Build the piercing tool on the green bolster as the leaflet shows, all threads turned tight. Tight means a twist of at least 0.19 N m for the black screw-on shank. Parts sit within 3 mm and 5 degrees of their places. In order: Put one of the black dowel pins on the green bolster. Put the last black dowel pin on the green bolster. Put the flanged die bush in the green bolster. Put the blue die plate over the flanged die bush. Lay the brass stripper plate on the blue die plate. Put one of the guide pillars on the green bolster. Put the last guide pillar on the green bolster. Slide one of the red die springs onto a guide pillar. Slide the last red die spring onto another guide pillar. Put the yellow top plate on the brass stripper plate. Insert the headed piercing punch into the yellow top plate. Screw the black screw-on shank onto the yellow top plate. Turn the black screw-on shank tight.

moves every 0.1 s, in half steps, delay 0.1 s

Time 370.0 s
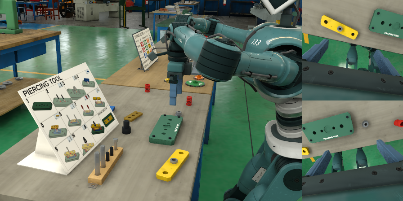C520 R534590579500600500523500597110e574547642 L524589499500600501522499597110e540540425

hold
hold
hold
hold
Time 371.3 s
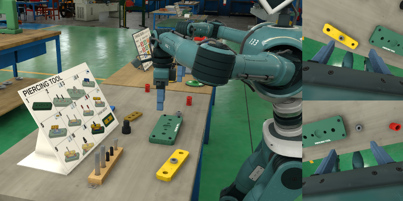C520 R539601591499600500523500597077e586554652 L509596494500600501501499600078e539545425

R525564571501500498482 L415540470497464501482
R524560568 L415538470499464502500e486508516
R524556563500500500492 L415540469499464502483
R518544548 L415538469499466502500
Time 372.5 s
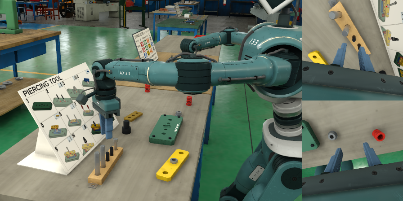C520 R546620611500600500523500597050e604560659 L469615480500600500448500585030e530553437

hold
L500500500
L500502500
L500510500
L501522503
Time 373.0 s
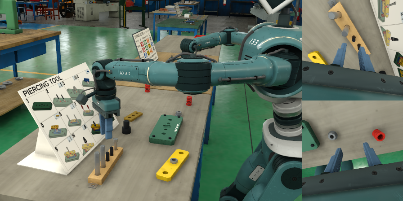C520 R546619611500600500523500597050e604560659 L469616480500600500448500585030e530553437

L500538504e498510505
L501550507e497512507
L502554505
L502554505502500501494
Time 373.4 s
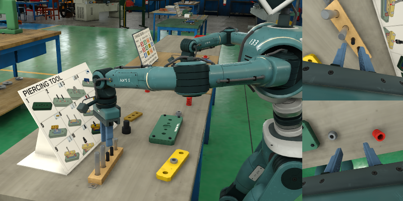C520 R546619611500600500523500597050e604560659 L469625481500600500448500585030e529556438

L501552503
L499546502500500500493
L500534500
L500522500
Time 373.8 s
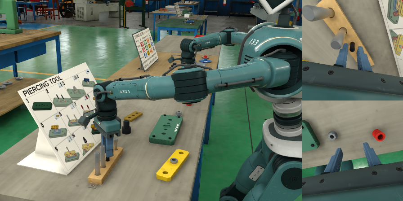C520 R546619611500600500523500597050e604560659 L469635482500600500448500585022e528561440

hold
L500502500
hold
L500500500500500500478
hold
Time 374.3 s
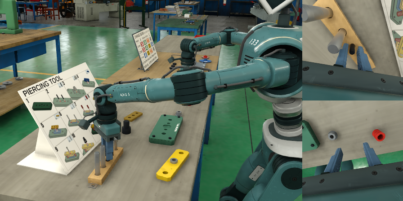C520 R546619611500600500523500597050e604560659 L469636482500600500448500585022e528561440

hold
hold
hold
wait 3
L500492500
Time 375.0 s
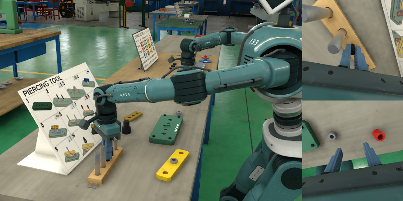C520 R546619611500600500523500597050e604560659 L469636482500600500448500585011e528561440

L500480500
L500456500
L502436501
Re498500499 L503422508e504462491
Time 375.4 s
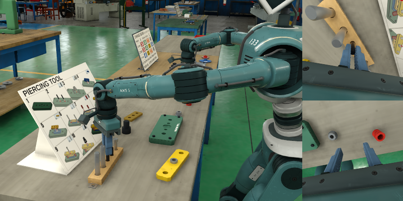C520 R546619611500600500523500597050e604560659 L469626482500600500448500585011e529558438

L510422518e504458495
L525440537500504500500
L541466560501506498500
L554490579500508500500
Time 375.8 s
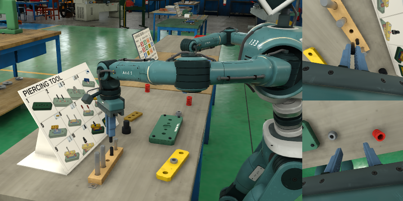C520 R546619611500600500523500597050e604561659 L474616489500600500450500586011e529552438

L561502589500508500500
L563508594500510500500
L563510594501510498500e482498540
L564512592501508498500e482498545
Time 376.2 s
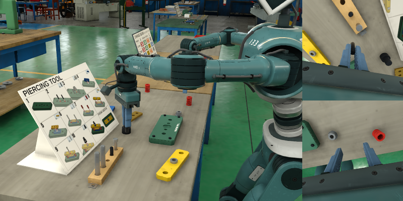C520 R546619611500600500523500597050e604560659 L487617508500600500456500590011e526551444

L564510592503508499500e483500547
L564512592502510501500e483500558
Re498494499 L563508594502510501500
L564510592500508500500
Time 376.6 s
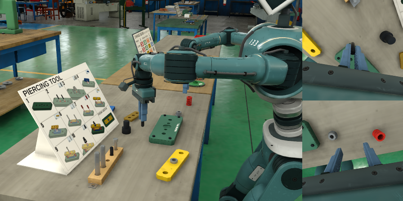C520 R546619611500600500523500597050e604560659 L502619529500600500462500592011e522551456

L564510592501508498500
L564514592501508498500
L564510592502510501500
L563510590502510501500
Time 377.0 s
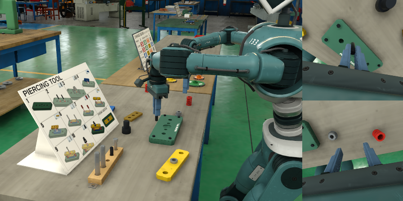C520 R546620611500600500523500597050e604560659 L514622546500600500467500594011e520553472

L557508583500508500500
L542506563500506500500
L529504542
L513502519
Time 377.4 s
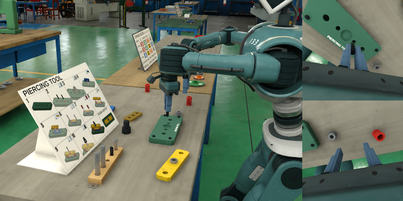C520 R546620611500600500523500597050e604560659 L524623559500600500471500596011e521555485

hold
hold
L501504498
L501510498
L499520497501500498500
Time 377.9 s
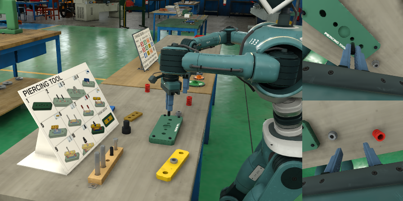C520 R546619611500600500523500597050e604560659 L524624560500600500471500596011e521555486

L499528497e499508502
L501532498
L500530500
L500524500
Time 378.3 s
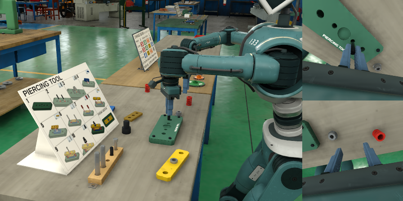C520 R546620611500600500523500597050e604560659 L524629559501600501471500596011e521558486

L500518500
L500514500
L500514500
L500516500
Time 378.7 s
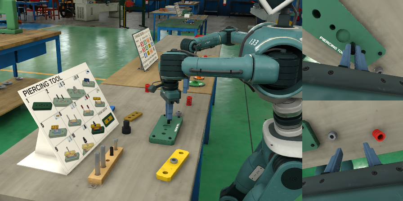C520 R546619611500600500523500597050e604560659 L524633559501600501471500596011e521559486

L500518500
L501516498
hold
hold
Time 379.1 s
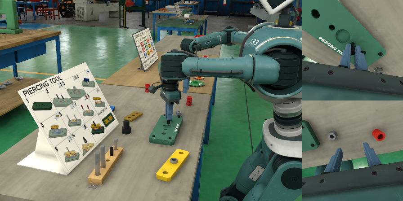C520 R546619611500600500523500597050e604560659 L524633559501600501471499596011e522560487

L500508500
L500502500500502500510
L500500500500502500509
L500500500500500500500
hold
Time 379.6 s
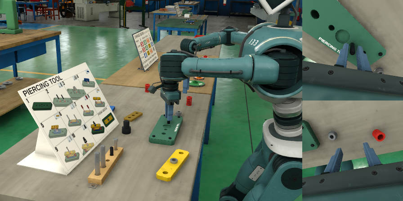C520 R546620611500600500523500597050e604560659 L524633559501600501472499596020e522560487

L500496500
L500486500
L500474500
L500468500
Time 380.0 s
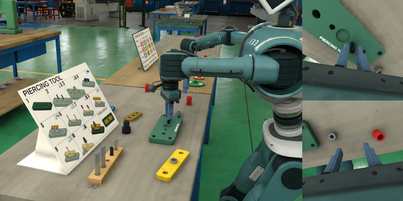C520 R546619611500600500523500597050e604560659 L524631559501600501472499596020e521559486

L500472500
L500482500
hold
hold
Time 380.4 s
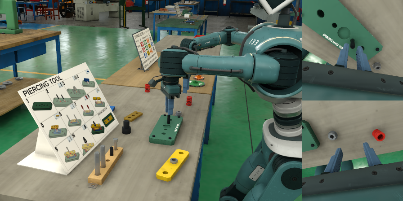C520 R546619611500600500523500597050e604560659 L524627559501600501472499596020e521557486

L500502500500500500481
hold
hold
hold
L500500500
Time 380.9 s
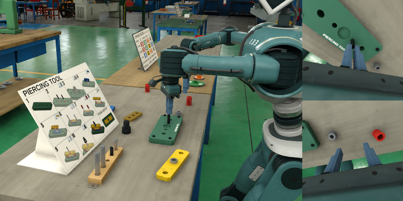C520 R546619611500600500523500597050e604560659 L524627559501600501472499596000e521557486

hold
L500502500
L500510500
L500520500
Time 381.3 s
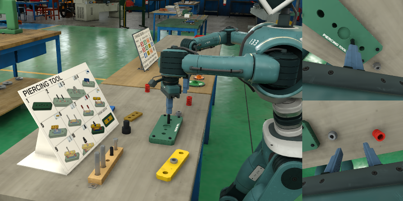C520 R546619611500600500523500597050e604560659 L524628559501600501472499596000e521557486

L500526500
L500532500
L501542498
L499546497
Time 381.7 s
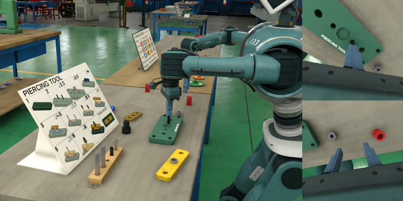C520 R546619611499600500523500597050e604560659 L524631560500600501472499596000e521559486

hold
L501534498e501508503
Le501508503
hold
